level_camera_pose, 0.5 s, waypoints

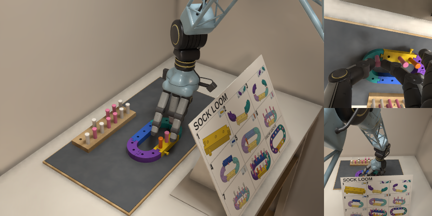R 68 745 967, -6 99 -9, -46 -11 -88, 9, tips 0 -18 176, 30 95 176, 0 15 178, -30 99 175. Base. Camera 823, 1 59 81, 100 -2 0
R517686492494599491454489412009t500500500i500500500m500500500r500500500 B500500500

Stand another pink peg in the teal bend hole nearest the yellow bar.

R517687492494599491454489412015t500497500m500504500
